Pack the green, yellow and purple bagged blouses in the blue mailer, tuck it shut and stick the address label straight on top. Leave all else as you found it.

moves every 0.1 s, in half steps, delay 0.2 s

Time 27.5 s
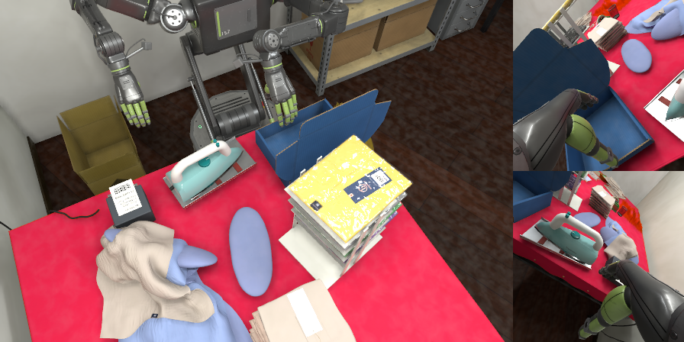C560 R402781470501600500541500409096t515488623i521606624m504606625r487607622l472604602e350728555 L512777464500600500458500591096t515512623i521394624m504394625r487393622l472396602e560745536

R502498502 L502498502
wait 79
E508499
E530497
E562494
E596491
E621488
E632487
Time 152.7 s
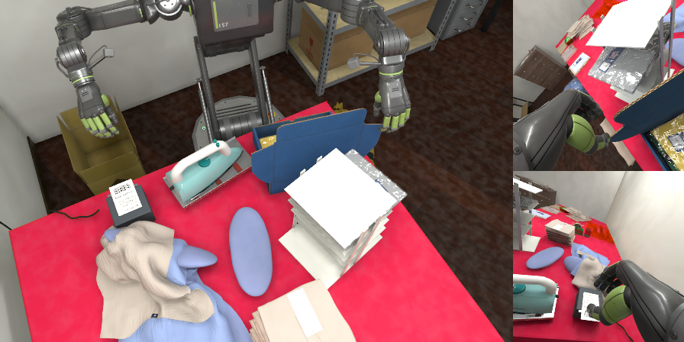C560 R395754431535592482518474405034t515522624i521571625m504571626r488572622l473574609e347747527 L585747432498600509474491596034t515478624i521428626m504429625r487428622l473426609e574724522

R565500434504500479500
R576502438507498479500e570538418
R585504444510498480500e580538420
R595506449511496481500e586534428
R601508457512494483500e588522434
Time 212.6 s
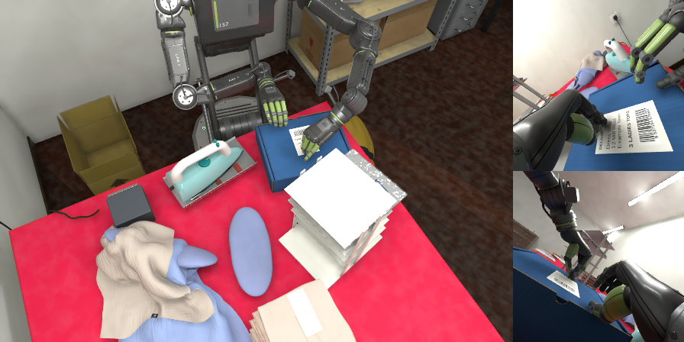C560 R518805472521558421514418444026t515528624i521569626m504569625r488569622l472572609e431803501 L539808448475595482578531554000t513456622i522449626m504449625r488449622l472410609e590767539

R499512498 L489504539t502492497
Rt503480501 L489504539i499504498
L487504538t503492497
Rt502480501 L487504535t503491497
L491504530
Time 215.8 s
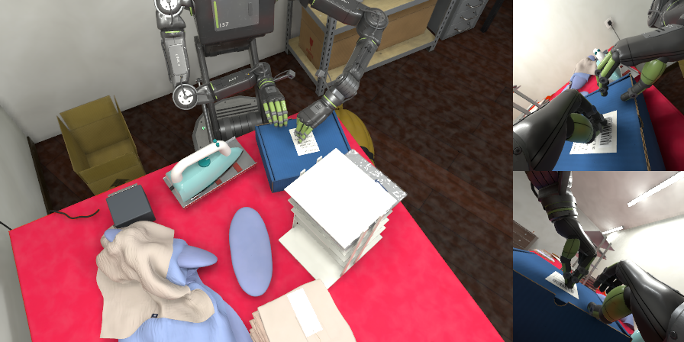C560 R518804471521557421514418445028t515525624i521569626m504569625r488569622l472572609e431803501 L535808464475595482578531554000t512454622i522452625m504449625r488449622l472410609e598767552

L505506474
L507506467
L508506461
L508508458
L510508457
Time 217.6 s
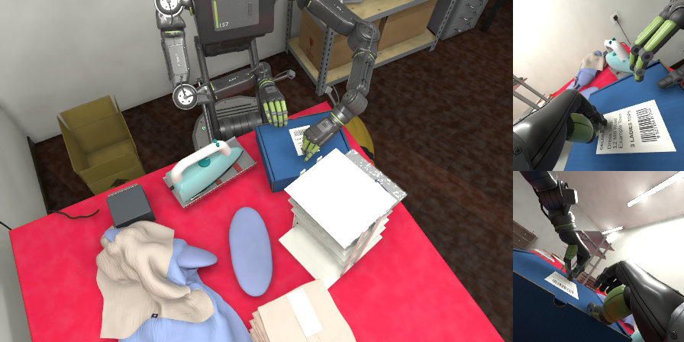C560 R518804471521557421514418445029t515524624i521569626m504569625r488569622l472572609e431803501 L540808446474595482578531554000t513454622i522452625m504449625r488449622l472410609e589769538

R491478502t500480501 L503478500t502523503i500476502m500478502r499482501l500504501
R483458498t500483501e492484483 L508460504t502530502i500474501m500477500r500473500l500504500
R468440495t499490501e482478476 L519444508t501525501i499480499r499478500l502509500
R455428492t499508500e472474474 L533436513i499487498m500490499r501488499l500504499
R449430489t499517500e466474473 L547434514
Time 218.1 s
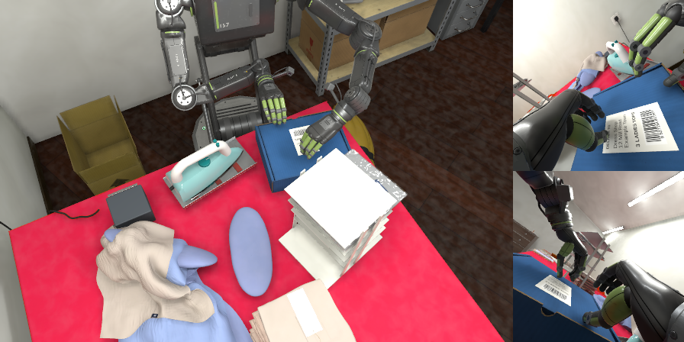C560 R516798471521558421515418444048t516506625i521569626m504569625r488569622l472572609e430801499 L542802446475595482578531554033t515477625i522430627m504428626r487427623l472416610e590767538

R450434488t499517499 L555432515
R460452491t500511499 L554440514l500499500
R472468494 L545448513
R486484498 L531462511
L521474507
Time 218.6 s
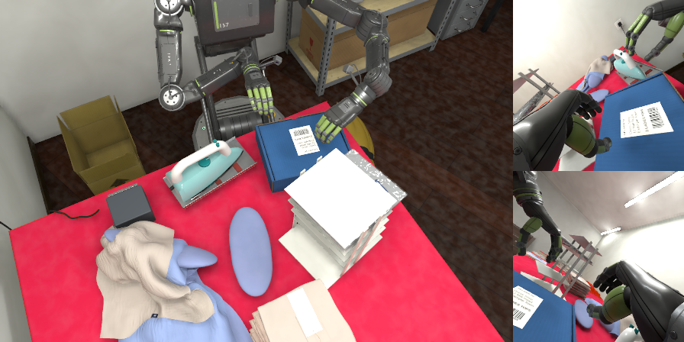C560 R504782468521557421515418445031t515523625i521569626m504569625r488569622l472572609e422795493 L555786450474595482578531554050t515486624i521421625m504421626r488420622l472418609e594760542

L510486503
hold
hold
hold
L497498502
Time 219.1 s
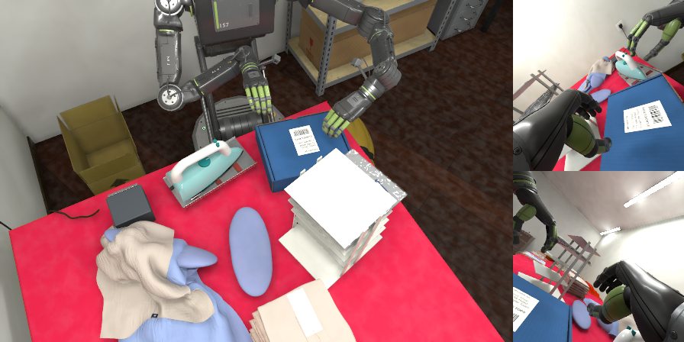C560 R503781468521557421515418445030t515524625i521569626m504569625r488569622l472572609e421795493 L559781451474595482578531554050t515486624i521421625m504421626r488420622l472418609e595757543

hold
hold
hold
hold
hold
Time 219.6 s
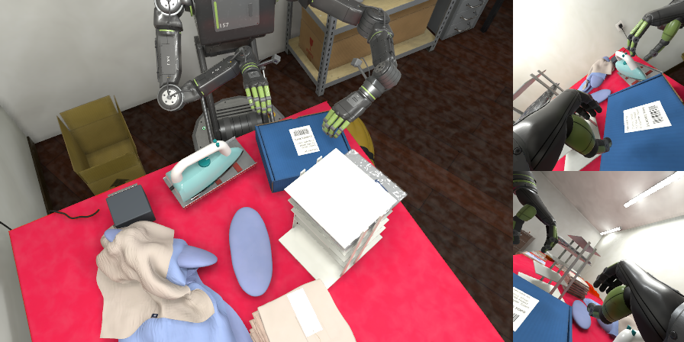C560 R503781468521557421515418445030t515524625i521569626m504569625r488569622l472572609e421795493 L559781451474595482578531554050t515486624i521421625m504421626r488420622l472418609e595757543

hold
hold
hold
hold
hold
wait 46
done
